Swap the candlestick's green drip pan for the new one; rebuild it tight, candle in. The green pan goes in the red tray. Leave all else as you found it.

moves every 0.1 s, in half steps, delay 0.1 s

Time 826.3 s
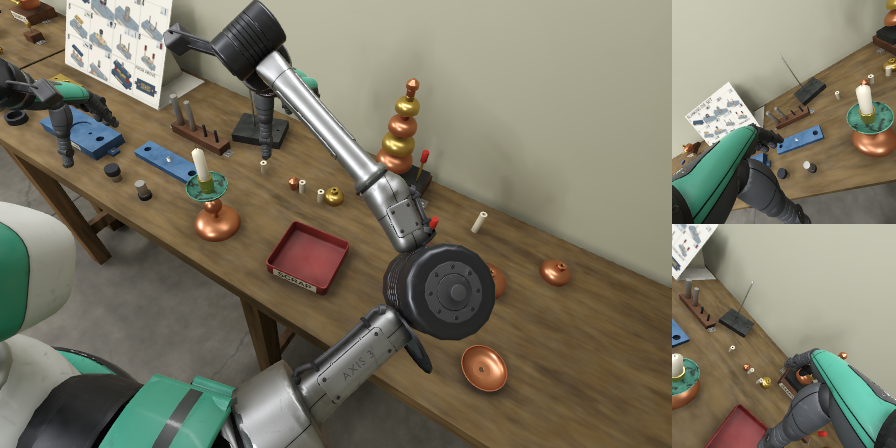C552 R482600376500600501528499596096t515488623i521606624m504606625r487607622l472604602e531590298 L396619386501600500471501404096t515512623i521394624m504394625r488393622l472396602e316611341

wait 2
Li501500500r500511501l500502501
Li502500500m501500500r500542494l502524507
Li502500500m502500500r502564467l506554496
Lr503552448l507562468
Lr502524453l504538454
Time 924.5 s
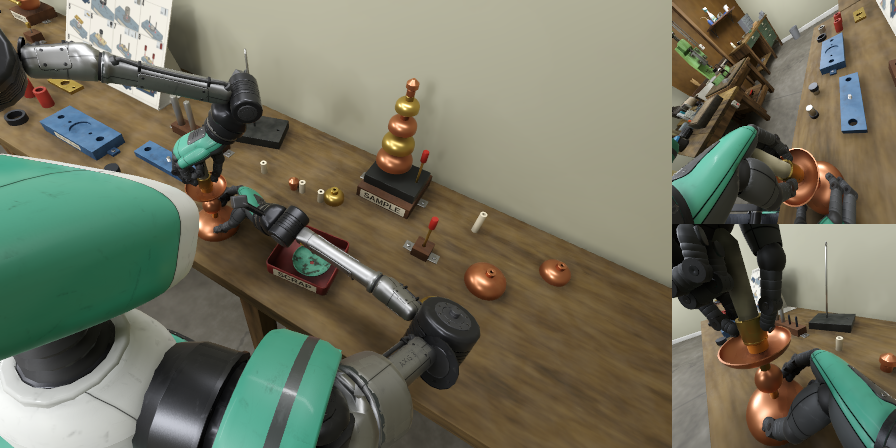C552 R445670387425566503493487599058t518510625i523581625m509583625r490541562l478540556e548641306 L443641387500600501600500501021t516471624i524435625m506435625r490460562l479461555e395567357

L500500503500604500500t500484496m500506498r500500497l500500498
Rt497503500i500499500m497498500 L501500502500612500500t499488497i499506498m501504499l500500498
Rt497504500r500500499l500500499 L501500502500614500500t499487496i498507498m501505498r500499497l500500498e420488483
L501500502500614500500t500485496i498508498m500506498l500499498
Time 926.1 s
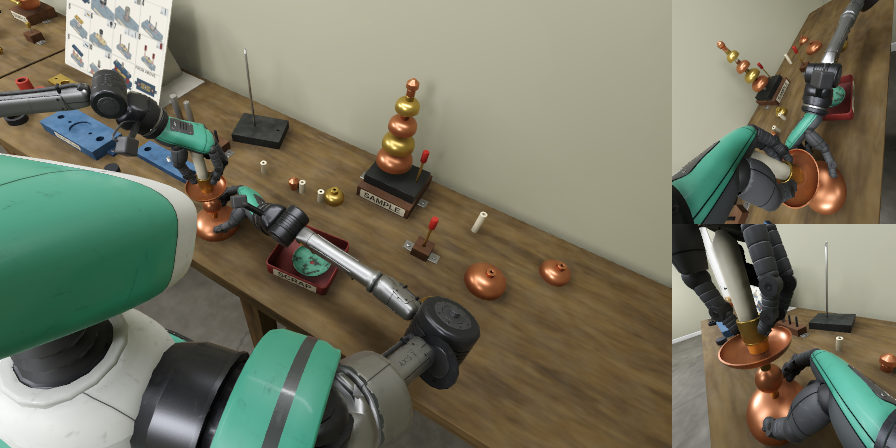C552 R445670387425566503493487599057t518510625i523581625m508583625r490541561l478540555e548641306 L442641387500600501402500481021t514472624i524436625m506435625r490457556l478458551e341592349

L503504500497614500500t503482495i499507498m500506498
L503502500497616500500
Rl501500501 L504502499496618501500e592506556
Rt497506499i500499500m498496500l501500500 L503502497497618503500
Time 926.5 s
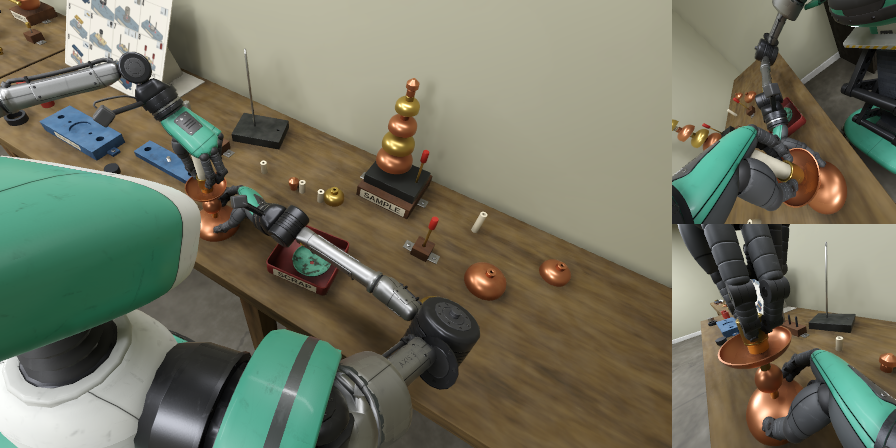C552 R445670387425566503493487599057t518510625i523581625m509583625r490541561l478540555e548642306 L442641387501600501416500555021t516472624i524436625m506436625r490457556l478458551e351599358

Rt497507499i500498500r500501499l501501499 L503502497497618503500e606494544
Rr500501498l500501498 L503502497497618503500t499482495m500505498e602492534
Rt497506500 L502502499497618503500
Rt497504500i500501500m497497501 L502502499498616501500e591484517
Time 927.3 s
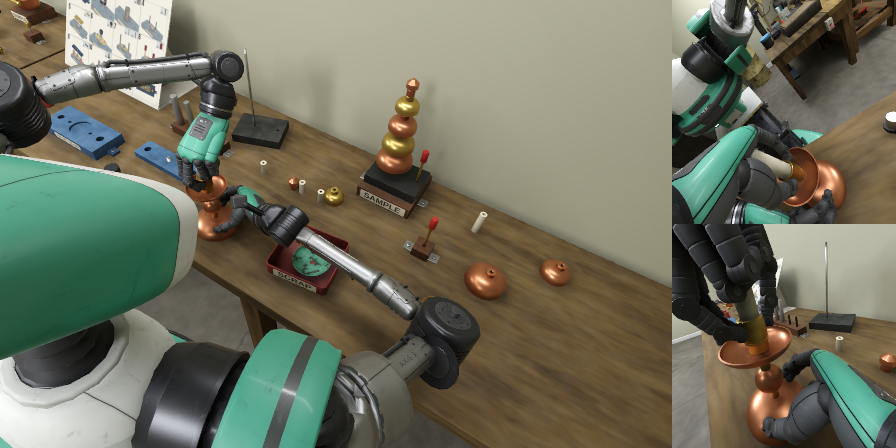C552 R445670387425566503493487599057t518510625i523581625m509583625r490541559l478540554e548641306 L443641387502600501554498584021t516471624i524435625m506435625r490457556l478458551e385590368

Rt497501500l500500502
Rm498499501r500500502 L500500500500508503500
Rl500500502
Rt497503500m498498501r500500501
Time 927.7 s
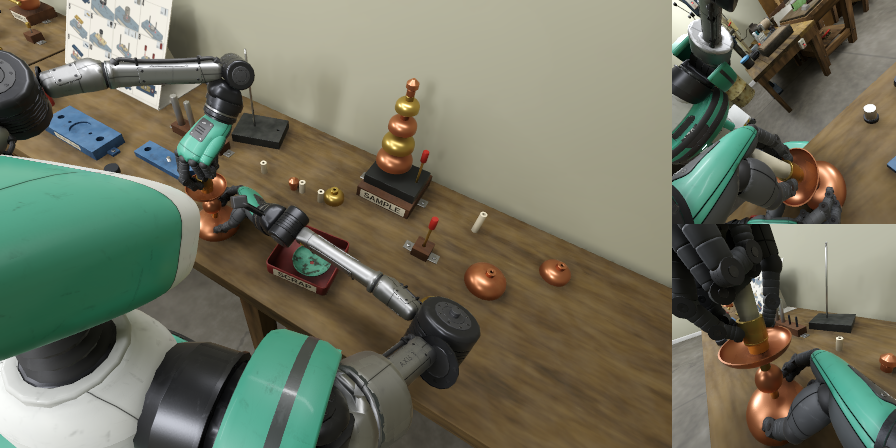C552 R445670387425566503493487599058t518509625i523581625m509583625r490541562l478540556e548642306 L443641387501600500566499575021t516471624i524435625m506435625r490457556l478458551e389585366

Rt497504500i500499500l501500500 Lt499486496i498507498
Rr500500499l501500499 L500500500498498501500t500494498i499503499m500502499
L501500502500494500500t500501500i500499500m500499500
Rt497503500l500500499 L501500502500480500500t500501500
Rt497502500i500501500 L501500502500462500500t500501500i500498500m500498500
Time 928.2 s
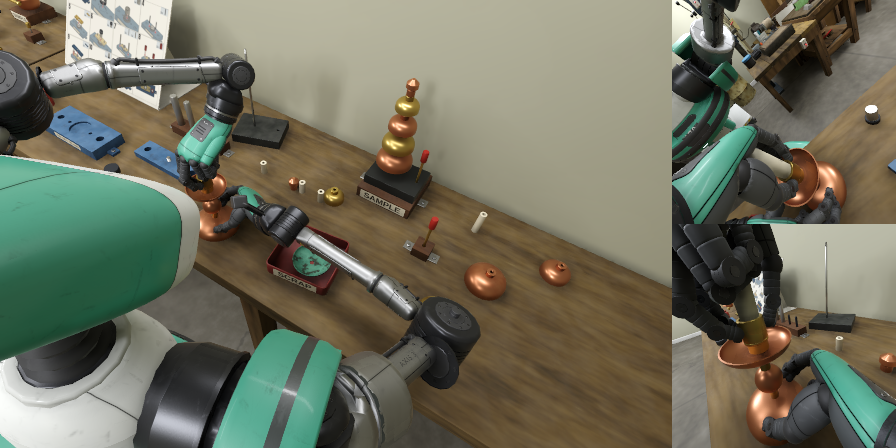C552 R445670387425566503493487599057t518510625i523581625m509583625r490541562l479540556e548642306 L443641387500600501564499577023t516472624i524434626m506434625r490457556l478458551e389585367

L500502503500434500500t500502500i500498500m500498500e476500499
Rt497501500 L500502503500406500500t500504500i500496500m500495500
Rt497502500r500500501l501500501 L498500501500388500500t500505500i500496500r500503503l500501501e430500491
Rt497503500 L497504500499384498500r500502506l500502505
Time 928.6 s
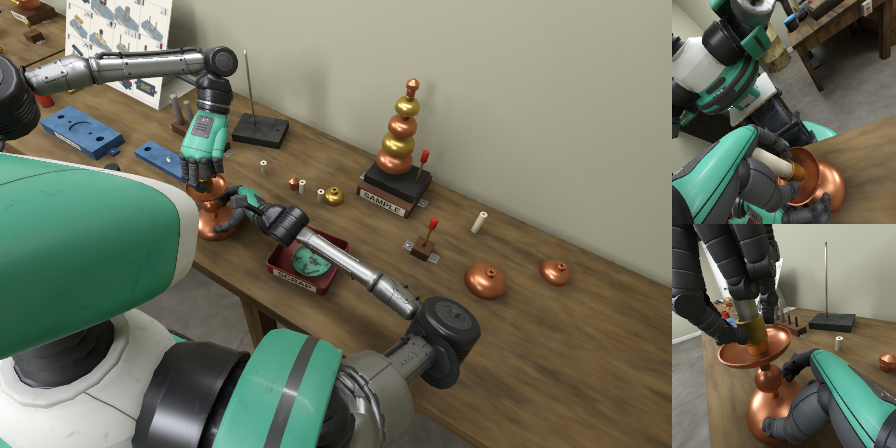C552 R445670387425566503493487599058t518510625i523581625m509583625r490541562l478540556e548641306 L443641387500600501518499598030t516476624i524430626m506430625r490457556l478458551e384585366

Rt497505500i500499500m497497500r500500499l501500500 L498502501499382498500t499502500r500501505l500501504
Rl500500498 L498500501499382498500r500500503l501501506e394526477
Rr500501498 L498500501500382500500r500500502
Rr500501498 L498500501502384499500r500500502l501501504
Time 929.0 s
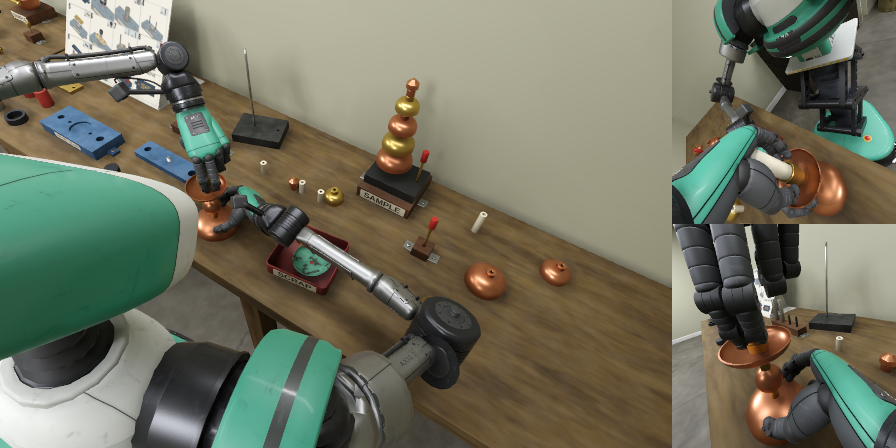C552 R445670387425566503493487599057t518510625i523581625m509584625r490541561l479540555e548641306 L443641387500600500441500580035t515479624i524428626m506429625r490459562l479460556e366588363

Rt497504500 L501498502502384499500r500500502l500500502e410486443
L501500502502384499500r500500502
Rm498498501 L501500502500390497500r500500502l500500501e443472446
Rt497503500r500500501 L500498500500400497500
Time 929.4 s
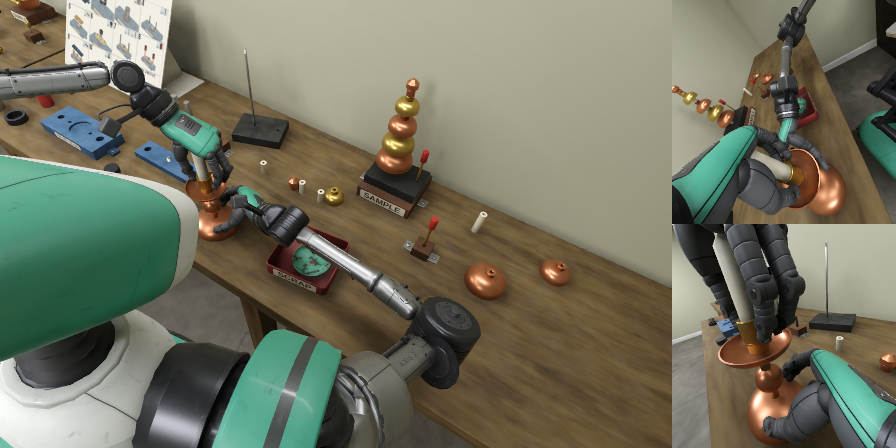C552 R445670387425566503493487599057t518510625i523581625m508584625r490542560l479540555e548641306 L443641387499600500401499512035t515479624i524428626m506429625r490459564l479461559e348587354

L500498500502408499500r500500502e484448459
Rt497504499m498497500 L500500500500412500500e498450470
Rt498507499i500498500m498496500r500500499 L501500502500416500500e506468485
Rr500500498l500501499 L501502502500414500500e510494505
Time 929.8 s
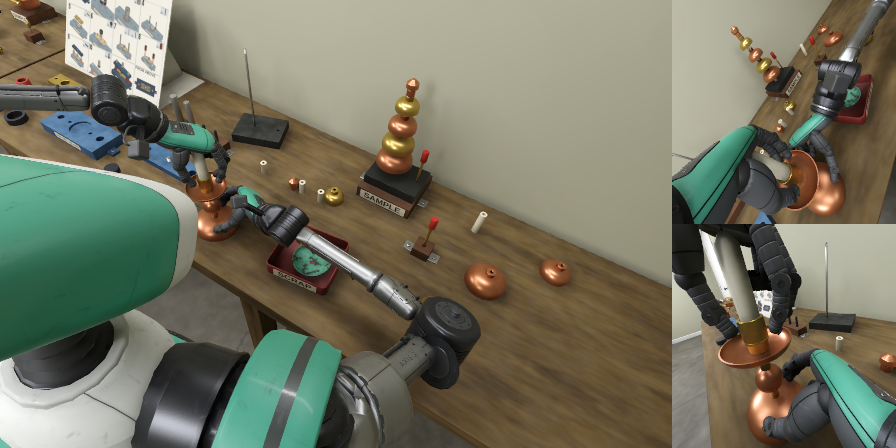C552 R445670387425566503493487599057t518510625i523580625m509584625r490542561l479540555e548641306 L443641387500600500413500451035t515479624i524428626m506429625r490459566l479461560e344578345

Rt497505500i500499500 L501502504500408500500e522506523
Rt497503500i500501500m497497501 L501498504500400500500
Rt497502500i500502500r500500501l501500501 L501500504500394500500
L501498504501388502500
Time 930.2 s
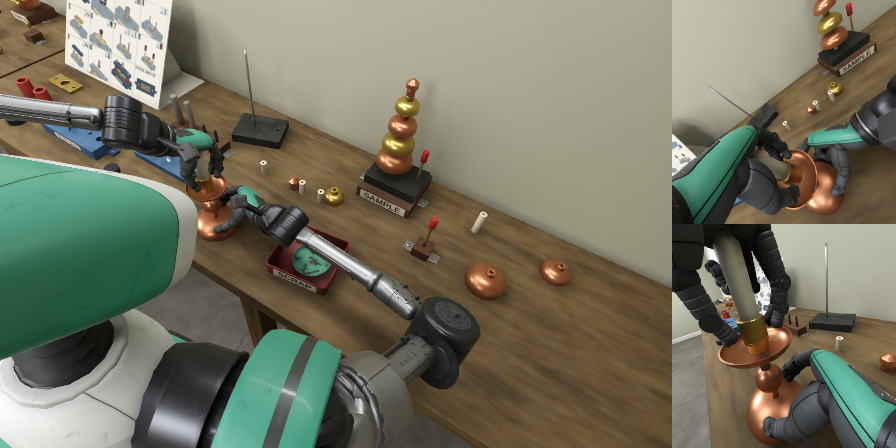C552 R445670387425566503493487599057t518510624i523580625m509584624r490542559l478541554e548641306 L443641387501600500461500408035t515479624i524428626m506429625r490459566l479461560e348577348

Rt497502500m498498501r500499502l501499502 L501500504500382503500e617446530
Rt497501500i500501500r500499502l500499502 L498500504500382503500
Rr500499502 L498500504500382503500e617470521
Rr500500502 L498500501498382501500
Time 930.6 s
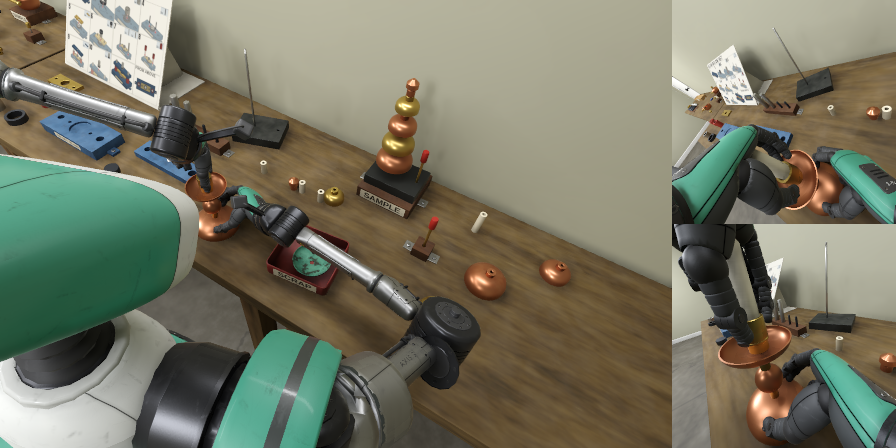C552 R445670387425566503493487599057t518510625i523581625m509584625r490541562l479540556e548641306 L443641387501600501539500408035t515479624i524428626m506429625r490459566l479461560e368567354

Rl500500501 L498500501498382501500e601492511
L500502500498382501500e589500509
Rt497502500 L501500502498382501500
L501500502498390501500
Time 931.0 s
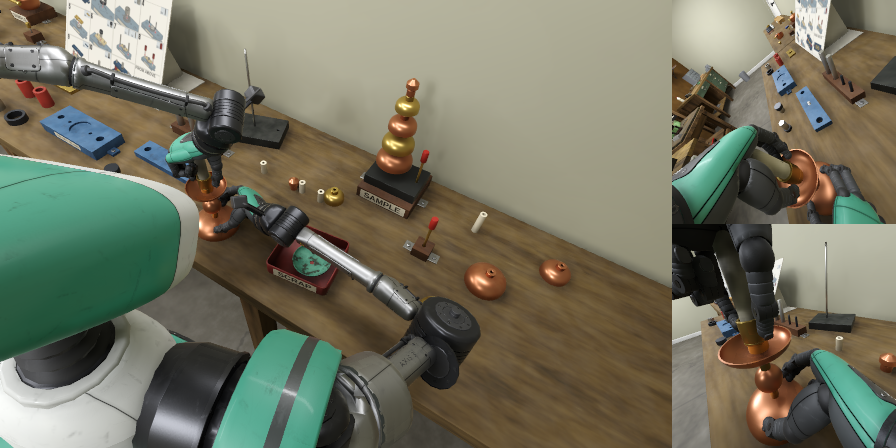C552 R445670387425566503493487599058t518510625i524581625m509583625r490541563l478539557e548641306 L443641387501600501594500466035t515479624i524428626m506429625r490459566l479461560e388565356

Rr500500499l501500499 L500502503498416501500e533520511
Rt497503500 L497502503500448500500
L498502501499476498500
Ri500499500 L498502501499492498500
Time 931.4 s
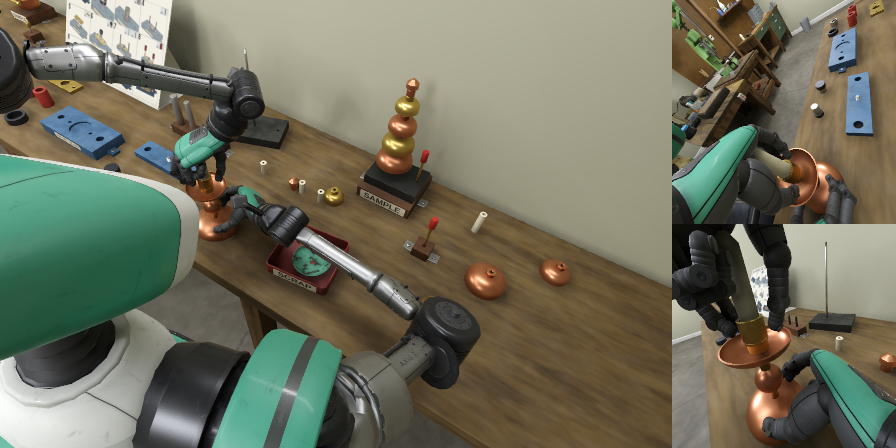C552 R445670387425566503493487599058t518510625i524581625m509583625r490541562l479539556e548641306 L443641387500600501599500517035t515479624i524428626m506429625r490459566l479461560e396569358

Rr499500499
L500500503
Lt500499500i499502500
Rt497502500i500501500 Lt500494500i499506500m500504500
Rr500500501 L498500501
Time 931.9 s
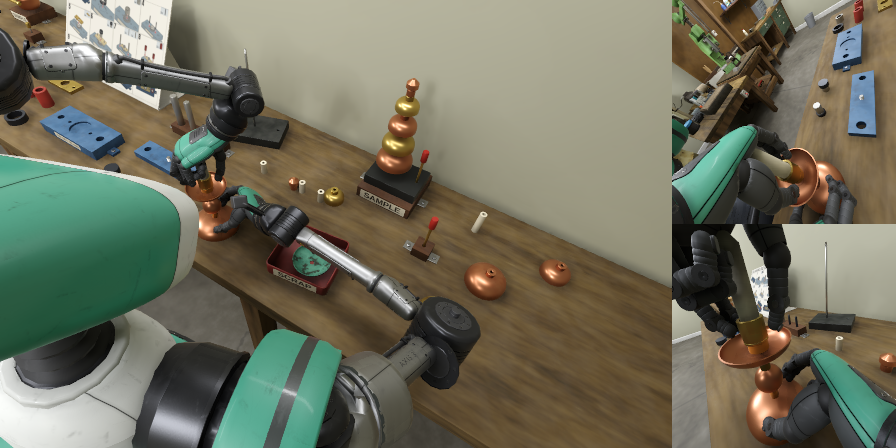C552 R445670387425566503493487599057t518510625i523581625m509584625r490541562l479539556e548641306 L443641387501600500598499519034t515478624i524429626m506429625r490459566l479461560e395569359

Rt497501500 L499500498500502500500t500495500i500506500m500504500
Rl500500501 Lt500495500i500506500m500504500
Rt497503500 L501502502500502500500t500500499i500501500m500504501
Rt497504500i500499500m497497500r500500499l500500499 L500502503500502500500m500504500
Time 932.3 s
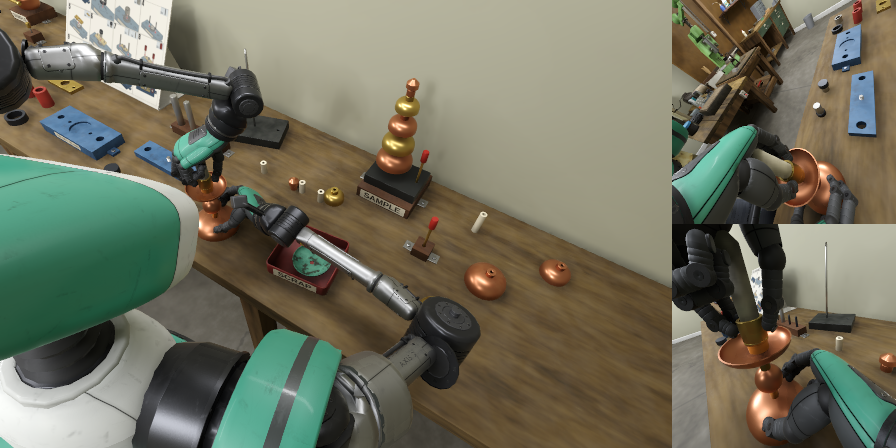C552 R445670387425566503493487599058t518510625i524581625m509583625r490541562l479539557e548641306 L443641387501600501598499518024t515473625i524434626m506434625r490459566l479461560e395569359

Rt497505500 L500502503500504500500t500497500i500505499m500500499
Rr500501498l500501498 L500502503500506500500t501490498i499509498m500503498r500500498l500500499
L500500503500520500500t501485497i499510498m500504498r500500497l501500497
Rt497504500 L500500503498540501500m500505498e492486491
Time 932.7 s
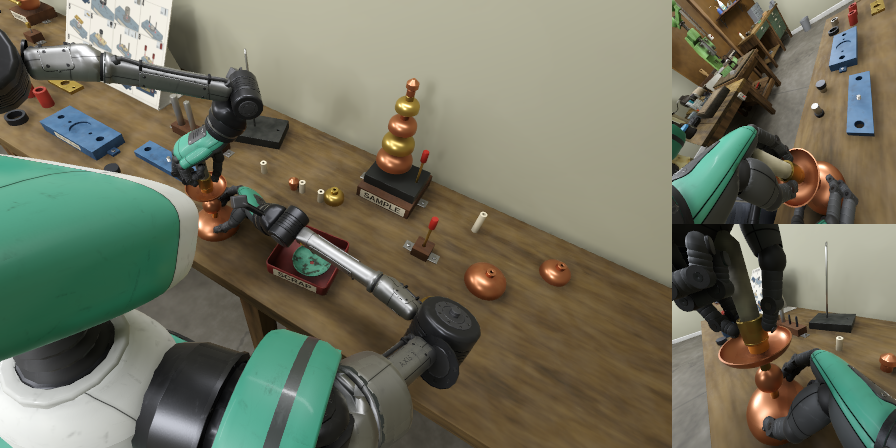C552 R445670387425566503493487599057t518510625i523581625m509584624r490541561l478540555e548641306 L442641387500600501599499514022t515472624i524435626m506435625r490459565l479461559e395569358

Rt497503500l501500500 L501500502498568501500t501487497r499500497
Rm498497501 L501502502500594500500r499500497l500500497
L500502503499610498500i498510497e442478484
Rr500500501 L501500502499614498500t502486496m500506498r500500497
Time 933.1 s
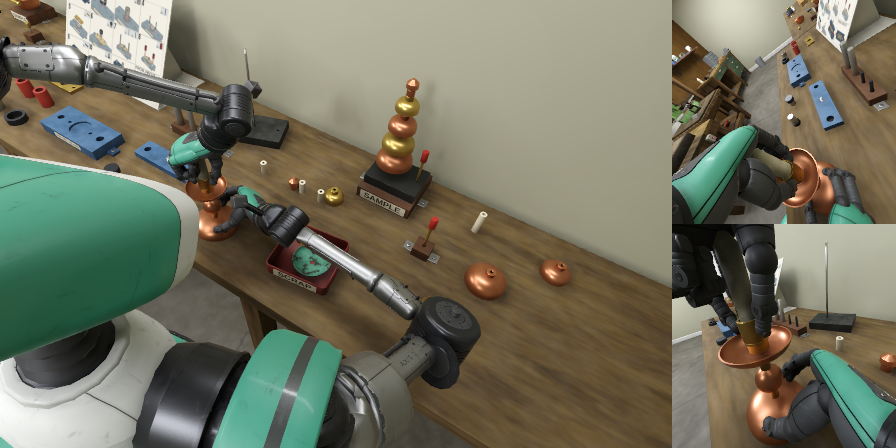C552 R445670387425566503493487599057t518510625i523581625m509584625r490542561l479540555e548641306 L443641387500600500593500463021t515471624i524435626m506435625r490460562l479461556e391566357

L501502502500614500500t502484495i498511496m500507497r500499497l500499498
Rl500500501 L501502502500614500500t502483495i498512496l500499498e404504482
Rt497502500i500501500 L501502502499614498500r500499497l500499498
L503502500499614498500t503483495l500499498e381548486
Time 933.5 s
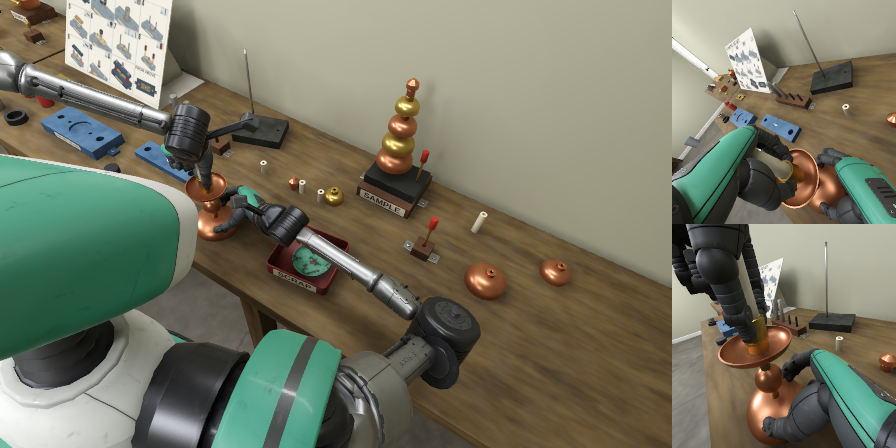C552 R445670387425566503493487599057t518510625i523581625m509584625r490541561l479540555e548641306 L442641387500600500538500407021t514471624i524436626m506435625r490459559l478460553e374564353

Rm498498500 L503502500499616498500r500499498
Rt497505499i500499500m498497500 L502502499499616498500
Rt498507499i500498500m498496500r500500499l501500499 L502502499499610498500
L503502500499602498500
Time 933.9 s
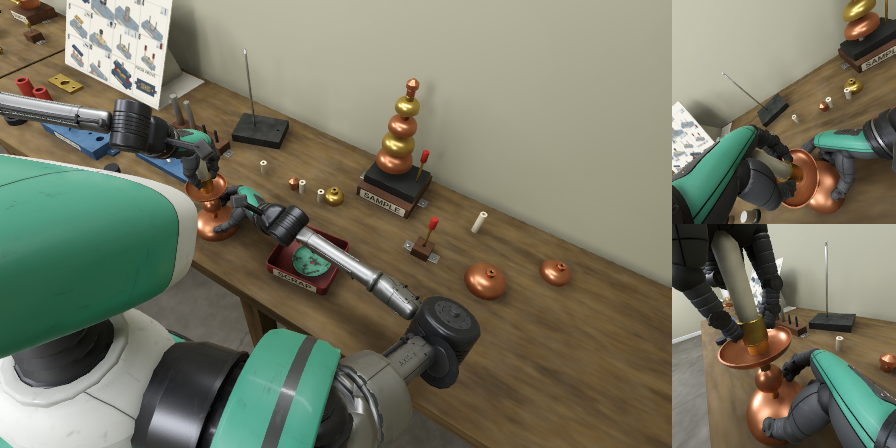C552 R445670387425566503493488599058t518510625i523581625m509583624r490542562l478540556e548641306 L442641387500600500460500409021t513471624i524436626m506434625r490458556l478459551e351575350

Rr500500498l500500498 L503502500499598498500t505483495m499508497r500499499l500499500
L503504500499596498500
Rt497505500m497497501r500500498 L503504500499596498500e490554513
Rt497504500i500501500r500500499 L503504500497600500500e507564530
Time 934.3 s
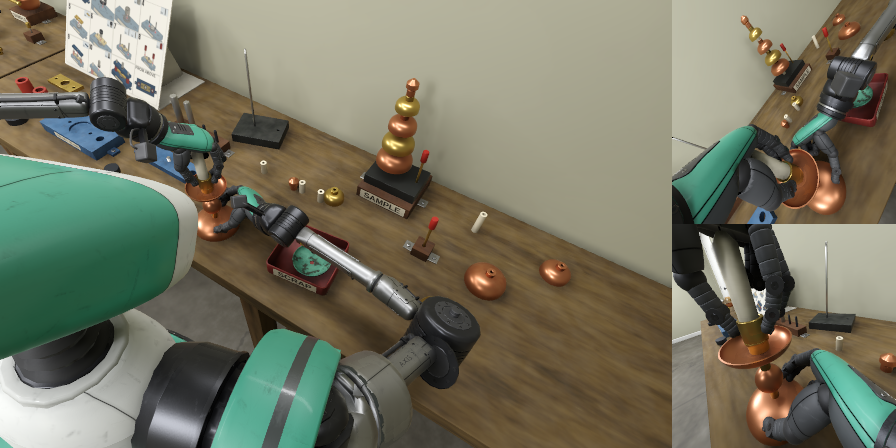C552 R445670387425566503493487599057t518510624i523579625m509583624r490541560l478540554e548641306 L442641387500600501411500455021t514472624i524437626m505436624r490457556l478458551e341586347

Rt497502500i500502500m498498501r500500501l501500501 L503504500497606500500
Rr500500502 L502504499497610500500t505482495i499510497m501506498
Rr500500502l501500502 L502504499497614500500
Rt497501500r500500502 L502504499496616501500e582510556
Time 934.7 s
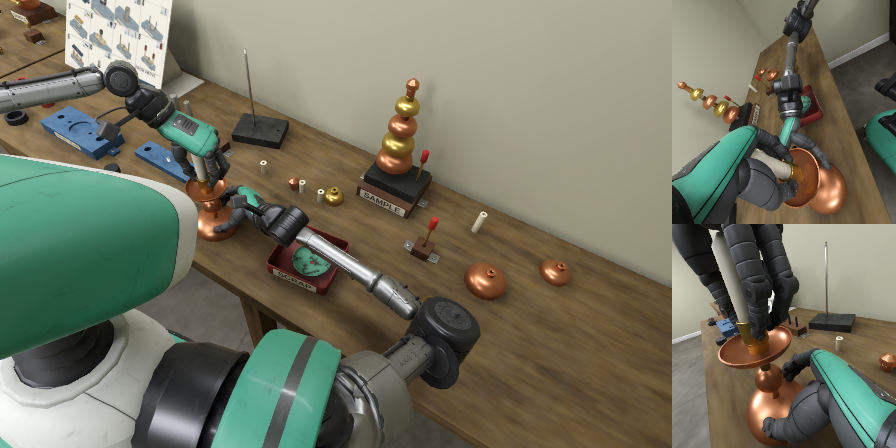C552 R445670387425566503493487599058t518510624i524581625m509583625r490541560l479540555e548641306 L442641387500600502403500526021t515472624i524437626m506436624r490457556l478458551e345596354

Rr500499502l500499502 L502504499496618501500
Rm497499501 L502502499496616501500
L502502499496616501500t501482495m499505499e603498541
Rt497502500r500500501 L500502500497616503500e602488531
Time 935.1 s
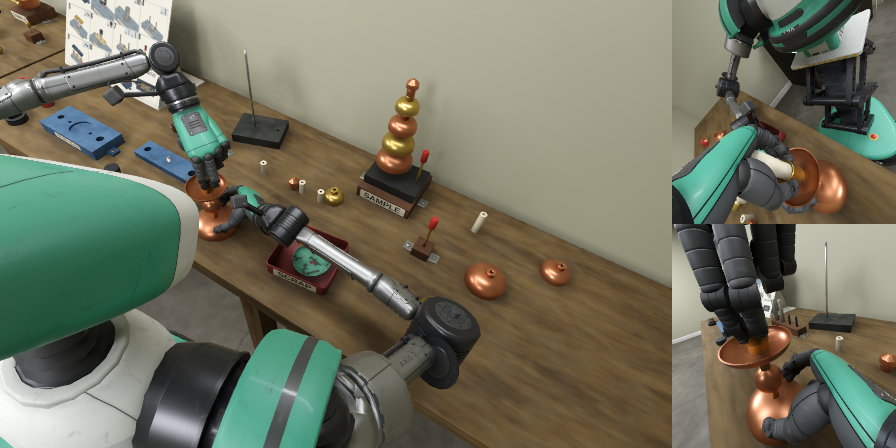C552 R445670387425566503493487599058t518509624i524581625m509583625r490540563l479539557e548641306 L443641387501600502452499587021t517472624i524437626m506437624r490457556l478458551e362598364

Rt497503500m498498501 L500502500498618504500
Rr500501500 L500502500498616504500e591482515
Rr500500499 L500502500497616503500e581446500
L500500500497596503500e562430490
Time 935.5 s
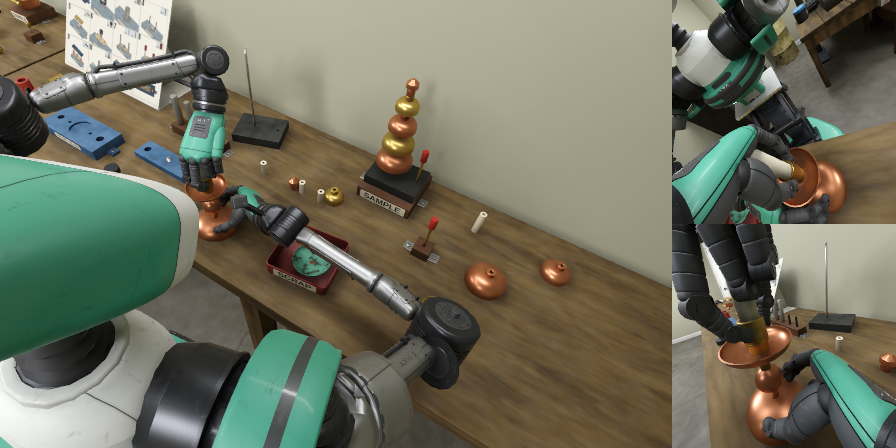C552 R445670387425566503493487599058t518510625i524581625m509583625r490541563l479539557e548641306 L443641387502600501530499596021t516472624i524436626m505437625r490457556l478458551e380596369

L500500500498566504500e542442485
L500502500500536503500
Rt497502500
hold
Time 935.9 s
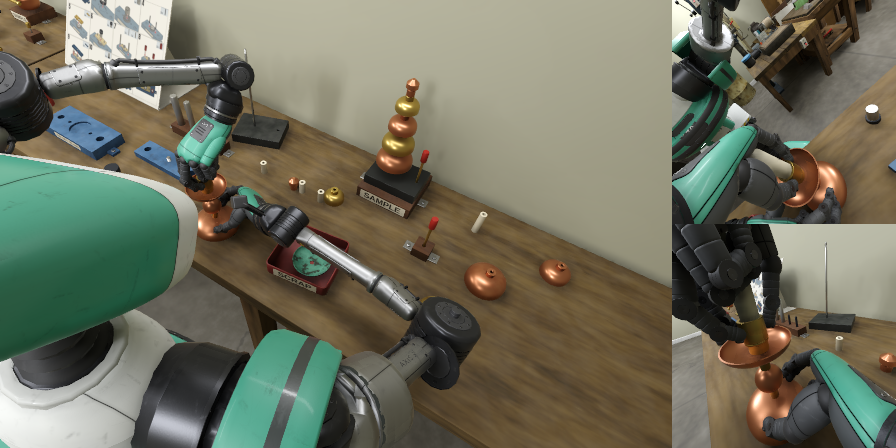C552 R445670387425566503493487599058t518510625i524581625m509584625r490541562l479539557e548641306 L443641387501600500566499575021t516472624i525436626m505437625r490457556l478458551e389585367

hold
Rt497503500 L500502503500498500500t500488497i498507498m500503499
Ri500499500l500501499 L501502504500494500500t500497500i500502500m500501500
Rr500500499 L501502504500478500500t500501500i500499500m500499500
Rt497503500 L500502503500456500500t500502500i500499500m500499500e490500501
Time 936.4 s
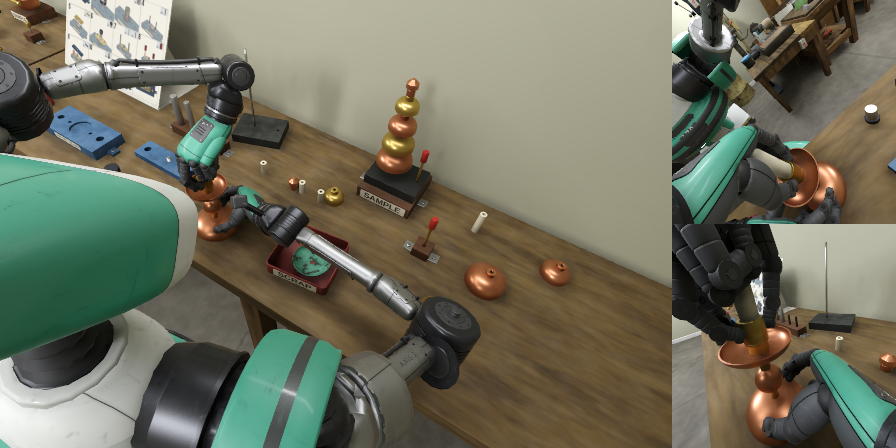C552 R445670387425566503493487599058t518510625i524581625m509583625r490541562l478539557e548641306 L443641387500600501565499576022t516472624i524435626m505436625r490457556l478458551e389585367

R498518501 L500502503500426500500t501502500i500498500m500498500
Rt497502500i500501500 L500500503500402500500t501503500i500498500m500498500e449502496
L500500503499390498500t500505500i500493499m500494500r500501502l500501501
R499516498t497502500r500500501 L497502503499386498500i499494499r500503503l501502505e416498485
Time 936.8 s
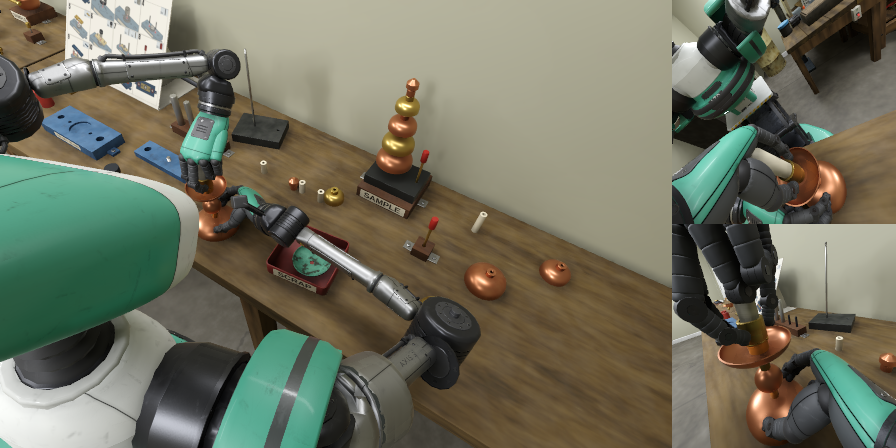C552 R445670387425566503493487599057t518510625i523581625m509583625r490541562l478540556e548641306 L443641387500600501524499597026t516475625i525433626m505434625r490457556l478458551e384586367

L498500501499386498500t499502500i499496500m501496500r500502506l500501503e404506479
Rt497504500i500499500 L498500501500386500500i499500500r500501504l501501505e396518473
Rm497497500r500501499 L500500500502386499500l501501504
Rl501500499 L498502501502386499500r500499504
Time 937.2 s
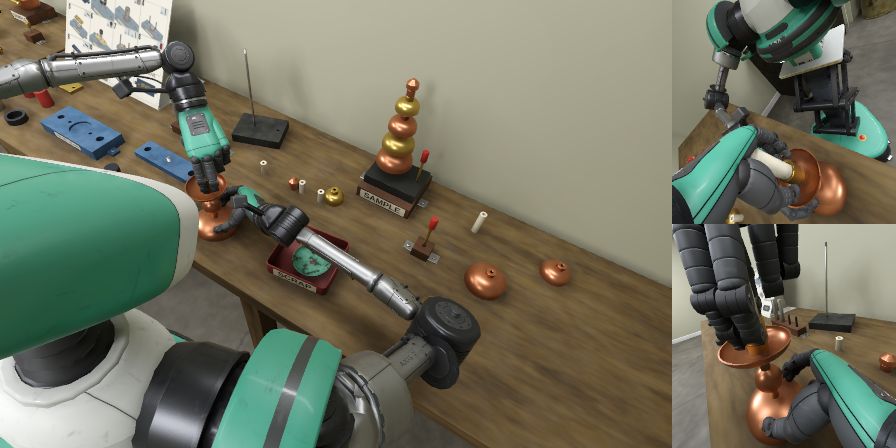C552 R445670387425566503493487599058t518510625i524581625m509583625r490541562l478540556e548641306 L443641387499600500447500585035t515479625i524427626m506429625r490460561l478460555e366588363

Rr500501498 L498500501502386499500l500501502
L500500500502386499500r500500502e427482444
Rt497503500m498497501 L500500500500394497500r500500502l500500501
L503498500500402497500r500501501e463462453
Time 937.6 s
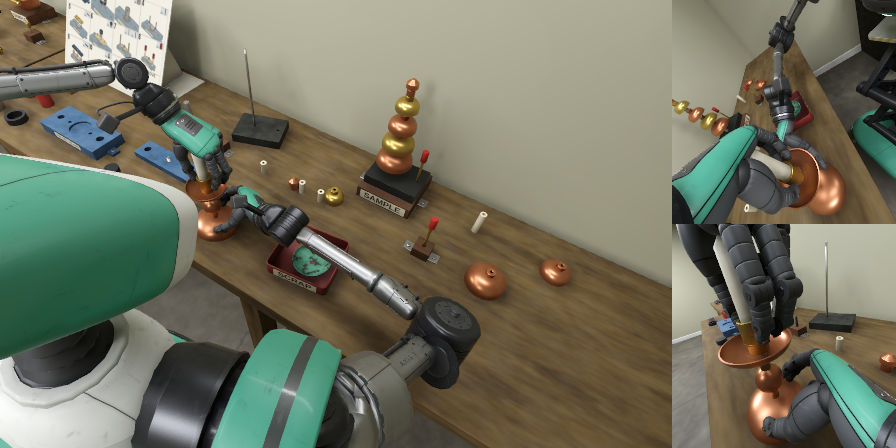C552 R445670387425566503493487599057t518510625i523580625m509584625r490542561l479540555e548641306 L442642387499600500402499521035t515478625i524428625m506428625r490459565l478461559e348587354

Rr499500501 L501500502502408499500
Rt497502500i500501500l500500501 L501498502500414500500
Rm498498501r500499501 L500500500500416500500e504466483
Rm497498500 L500500500500414500500e510490502
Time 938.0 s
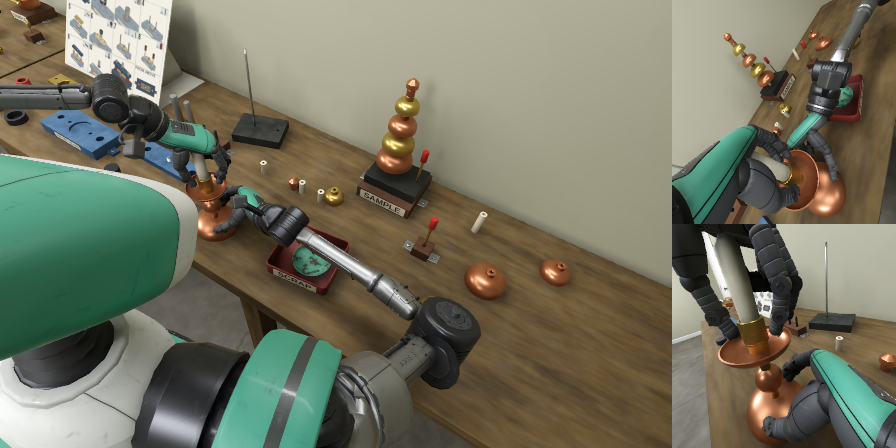C552 R445670387425566503493487599057t518510625i523581625m509584625r490541561l479540555e548641306 L443641387500600500409500458035t515478625i524428625m506428625r490460566l478461559e343579346

L500500503500410500500e520506520
R498516501t497504499i500499500m497497500 L500500506500406500500
Rt497505499m498496500r500501499l500500499 L501500504500396500500
Ri500498500r500501498l500500498 L501500504500388503500
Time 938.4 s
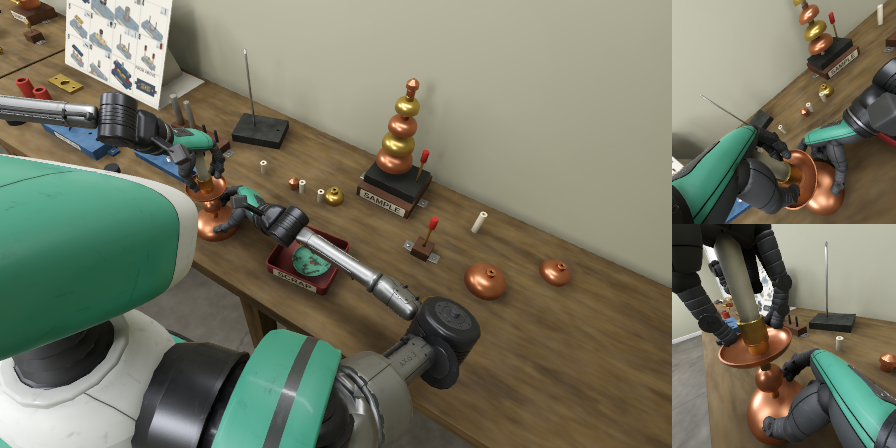C552 R445670387425566503493487599058t518510625i524581625m508584624r490541562l479540556e548641306 L442642387501600500450500413035t515478625i524428625m506428625r490460566l478461559e347577348

Rt498505500i500499500 L501500504500384503500
Rt497503500i500501500m498497501 L501500504500384503500e615458528
Rl501500500 L500500503500386503500
Rt497502500m498498501r500500501l501500501 L498500501498386501500e608484519
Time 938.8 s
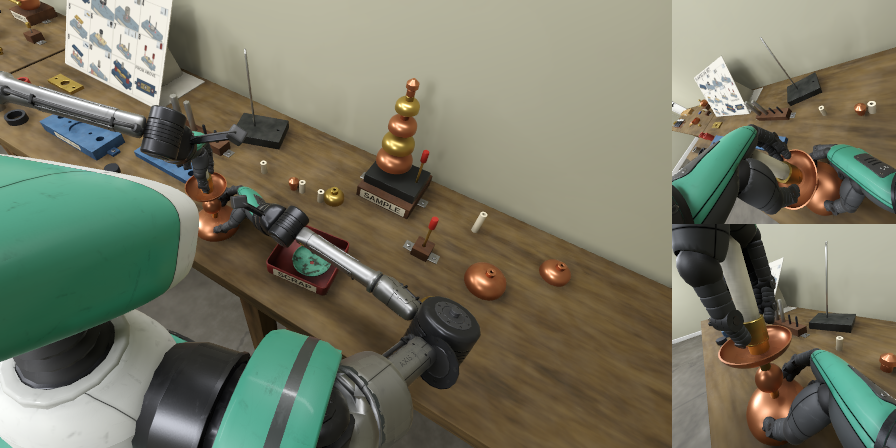C552 R445670387425566503493487599057t518510624i523580625m509584624r490542560l478540554e548641306 L443641387501600500526500403035t515478625i524428625m506428625r490460566l478461559e367568354

Rr500499502l500500502 L498502501498384501500e600490513
Rt497501500 L498502501498384501500
Ri500501500r500499502 L500502503498386501500e576512512
Rl501499501 L500502503498396501500
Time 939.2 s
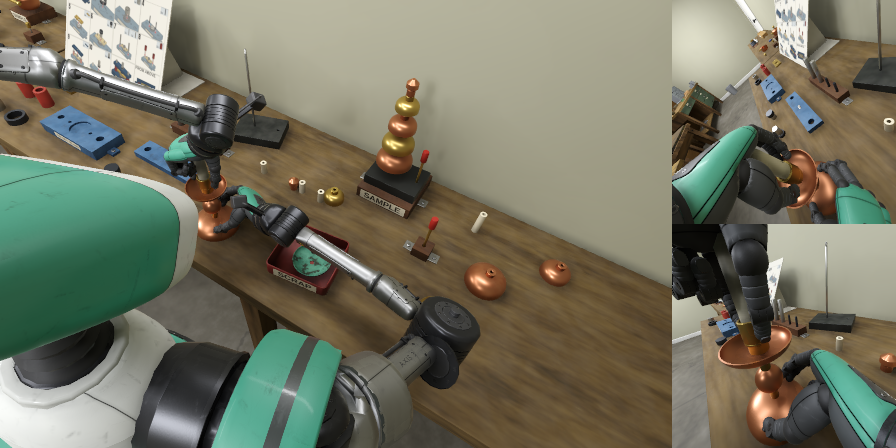C552 R445670387425566503493487599058t518510624i524581625m509584625r490541561l478540556e548641306 L443641387501600501587500451035t515478625i524428625m506428625r490460566l478461559e386566357

Rl501499501 L500500503498424501500
Rt497503500i500499500 L498500501500454500500e521502500
Rt497504500m497497501 L498500501500480500500
Rt497505500i500498500r499501498l500501499 L500500500500494500500
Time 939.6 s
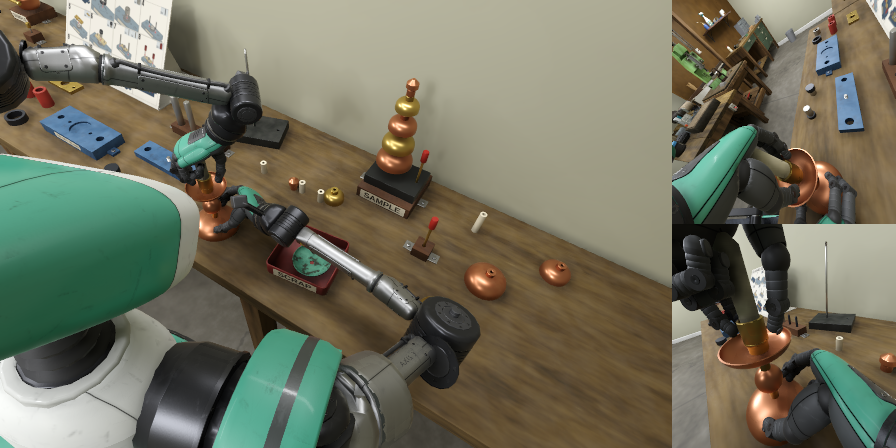C552 R445670387425566503493487599058t518509624i524582625m509583624r490540563l479539557e548641306 L443641387500600500600500505035t515478625i524428625m506428625r490460566l478461559e395568358

Ri500499500l500501498
Rt497503500m498497500
Rt497502500i500501500m498498500 Lt500497500i500502500m500502500
Lt500494500i500505500m500505500
Rr500500501l500500501 L498500501i500505500
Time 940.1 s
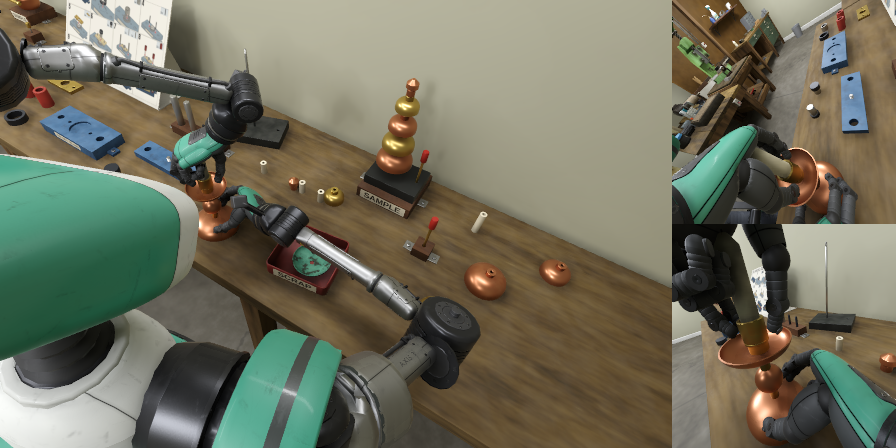C552 R445670387425566503493487599057t518510625i524581625m509584624r490541561l479540555e548641306 L443641387500600500600500508033t515477625i524429625m506429625r490460566l478461559e395568358

Rr500500502 L497500500500502500500t500495500i500505500m500505500
Rt497503500 Lt500495500i500506500m500505500
L500500503500502500500t500499500i500501500m500505500
Rt497504500r500500499 L500502503500502500500t500496499i500502499m500501499
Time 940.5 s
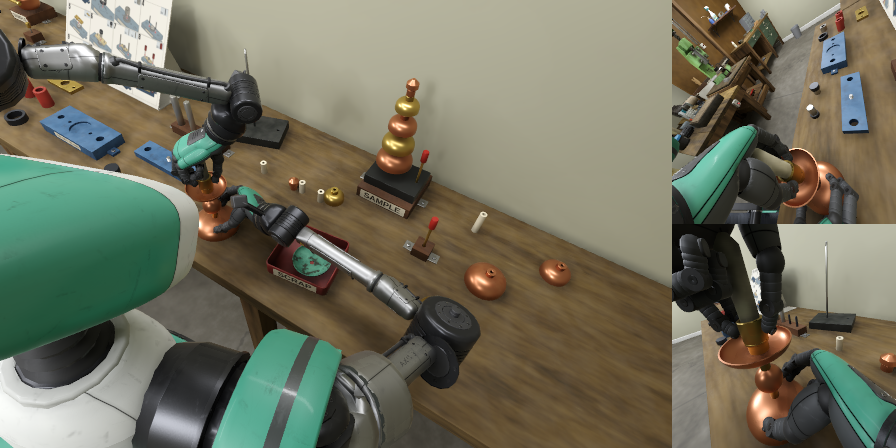C552 R445670387425566503493488599058t518510625i524581625m509584624r490541562l478540556e548641306 L442641387500600501600500507024t515473625i524434626m506435626r490460566l478461559e395568358

Ri500499500m498497501l501500499 L501502502500504500500t501484495i499508497m500506497r500500499l500500499
L501502502499508498500t502473491i498514496m499511495r500500497l501500497
Rr500500499 L500500503499524498500t502472490i498514496m499513495
Rt497503500 L498500501500544500500i498515496r500500497
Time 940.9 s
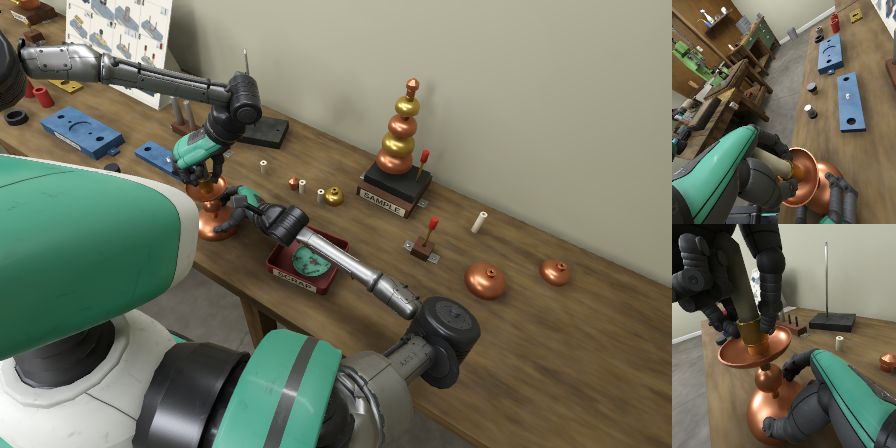C552 R445670387425566503493488599057t518510625i524580625m509584625r490541561l479540555e548641306 L443642387501600500600499503020t515471624i524435625m506435625r490460564l479461558e395568358

Rt497502500i500501500m497498501 L498500501500572500500t502473489i498515495r500500497l501499498e473480486
Rl500500501 L500500503500594500500t502472489m500513494l501499498
Rr500500501 L500500503500606500500t503470488i497515495m500514494r500500497l500500498
L501500502500608500500i497516495r500500497l500500498e423488484
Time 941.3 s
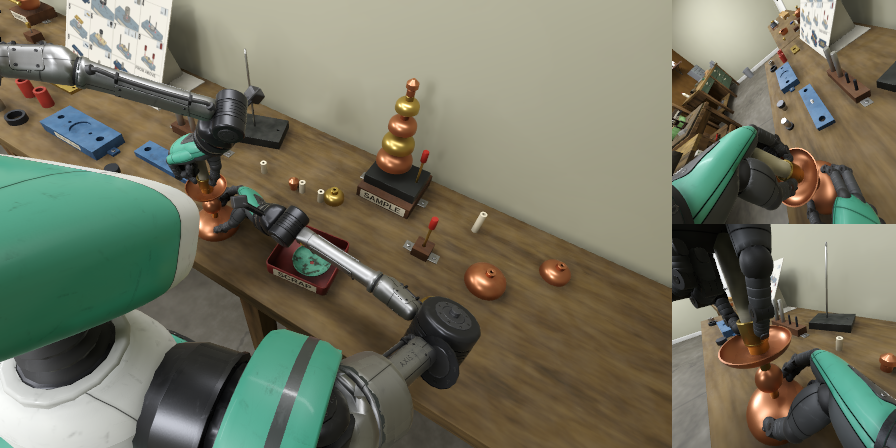C552 R445670387425566503493487599057t518510625i524581625m509584625r490541561l479540556e548641306 L442642387500600500587500451020t516470624i525436625m506436625r490460561l479460555e389565356

Rt497503500 L501502502499608498500l500500498
Ri500499500 L501502502499610498500r500499498l500499498e402508481
Rt498504500m498497500r500500499l501500499 L503502500499610498500e389538489
L503502500500610500500
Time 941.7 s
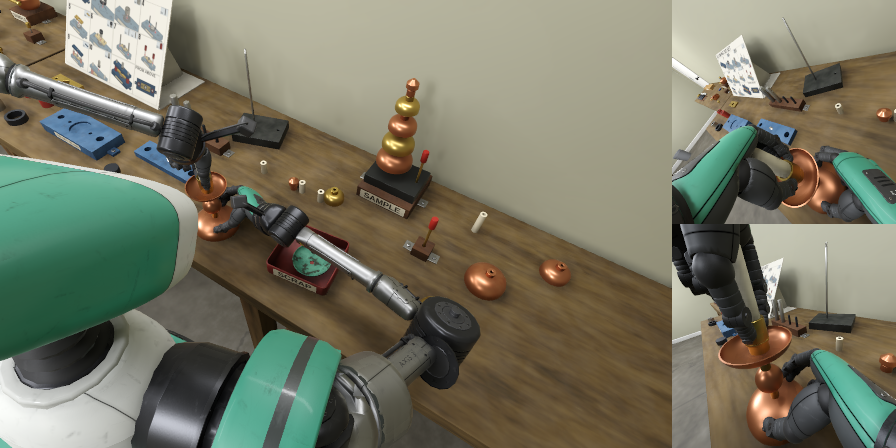C552 R445670387425566503493487599057t518510625i524581625m508583625r490541562l478540556e548641306 L442641387500600500529500404020t516470624i524435626m506436625r491459558l479460553e372564353

L503502500499608498500i497516494r499499499l500499499
Rt498505500 L503502500499608498500
Rt498507500i500499500m498496501r500501498l500500499 L503502500499604498500
Rl500501498 L503502500499600498500r500499499
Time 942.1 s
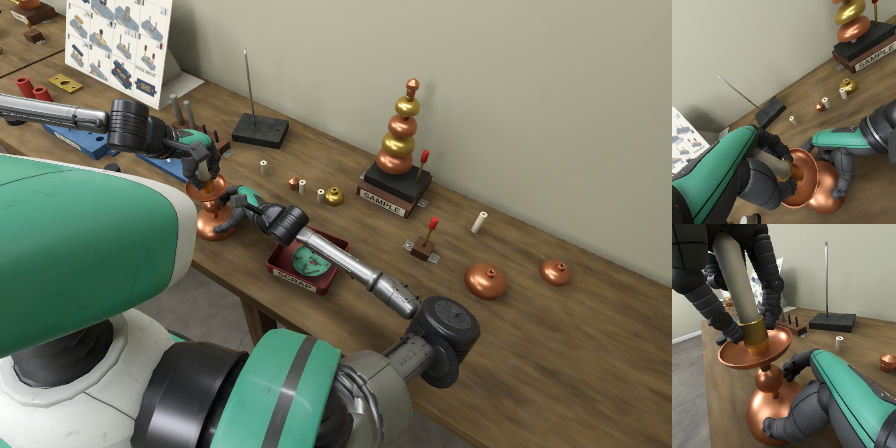C552 R445670387425566503493488599057t518509625i524580625m508583624r490541561l479540555e548641306 L442641387500600501455500411019t514470624i524436625m506436625r490458557l478459552e350576349

Rr500501498 L504502499499596498500
Rt498507499m498496500r500501498 L504502499499596498500e480552504
Rm498497500l500500499 L503504500497596500500e491562518
Rt498506500 L503504500497600500500e510560531
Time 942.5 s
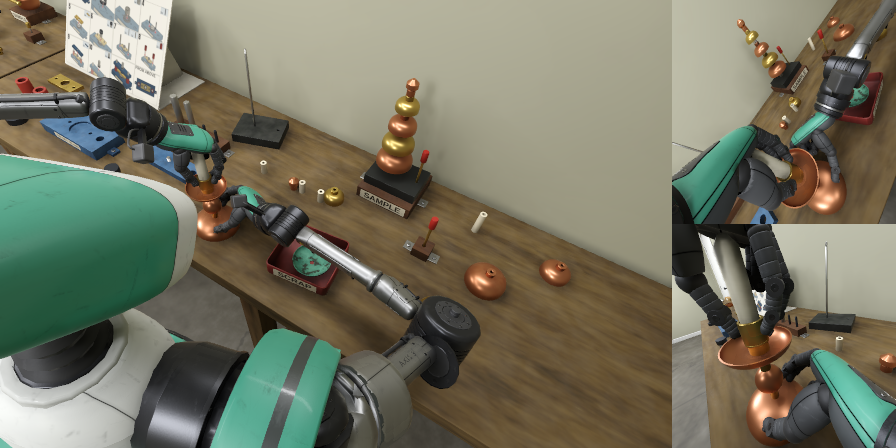C552 R445670387425566503493487599057t518509625i523580625m509583624r490542559l479541553e548641306 L442641387500600502409500458020t514471624i524437625m506436625r490458556l478459551e341587347

Rt498504500i500501500m498498501 L503504500496602501500
Rt497503500r500499502l501499501 L502504499494606500500
Ri500502500l501499502 L502504499494610500500
Rt497502500r500499503l501499503 L502504499496612501500
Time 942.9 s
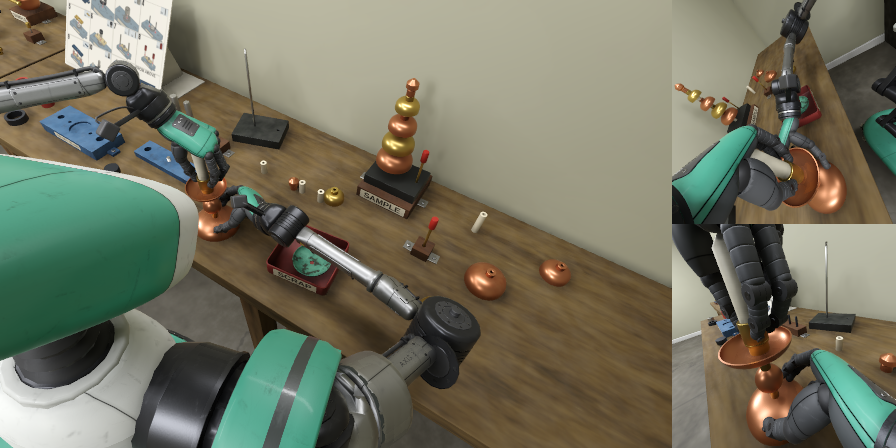C552 R445670387425566503493487599057t518510625i524580625m509583624r490542559l479540553e548641306 L442641387500600502404500528019t515471624i524436625m506436625r490458556l478459551e346596354

Rm498499501r500500503 L502502499496606501500e584504550
Rt497502500l500500502 L502502499496582501500
Rt497504500i500499500m498498501 L502502499496556501500
Rt497505500m498497501r500500499l500500499 L502502499496544501500
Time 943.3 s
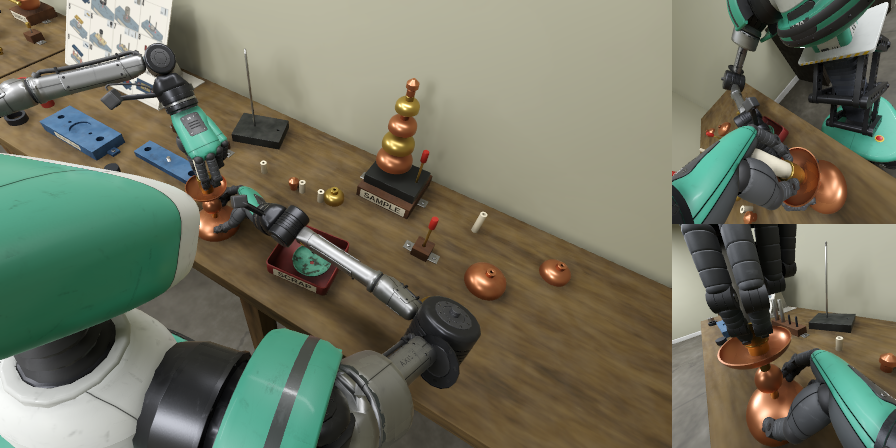C552 R445670387425566503493487599058t518509625i524581625m509583624r490541562l479540556e548641306 L443641387501600501440499580019t519471625i524436625m506438625r490458556l478459551e360597363

Rt497506500i500498500r500500498 L500502500497542503500
Rr500500497l500501498 L500502500498540501500t497469488m500511495r500499499
Rt497505500 L499502498498538501500e536494511
Rt497504500i500501500 L500502500498530501500
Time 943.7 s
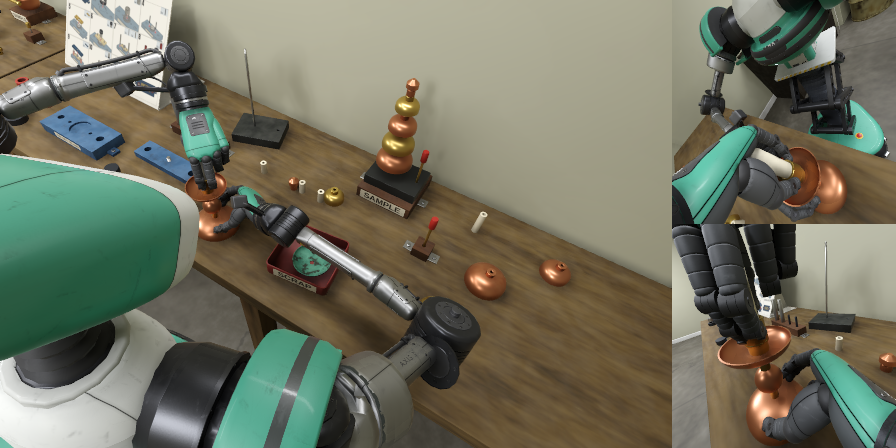C552 R445670387425566503493487599057t518510625i523580625m509583625r490541560l478540555e548641306 L443641387501600501464499593019t520471624i524436625m506438625r490457556l478459551e367598366

Rt497503500m497498501r500500501 L500502500498520501500
Rl501499501 L498502501498514501500t496469488e513494502
Rm497498500 L498502501498514501500
Rt497506499i500499500m498497500 L498502501498514501500
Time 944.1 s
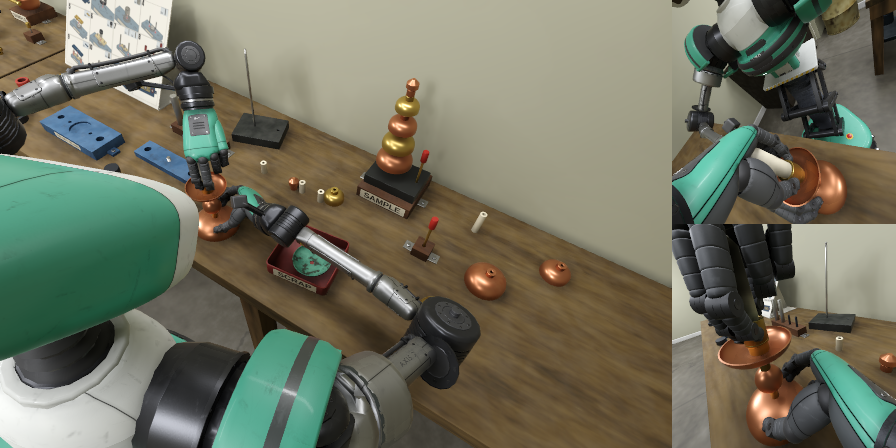C552 R445670387425566503493487599057t518510625i524581625m509583625r490541560l479540555e548641306 L443641387501600501478499598019t519471624i524436625m505438625r490457556l478459551e371597367

Rt497507499i500498500m498496500r499500499l500501499 L498502501500516500500
Rr499501498l500501498 L498502501500524500500
Rt497506500 L500502500498532501500t495470488
Rt497505500i500501500m498497501 L498502501498528501500
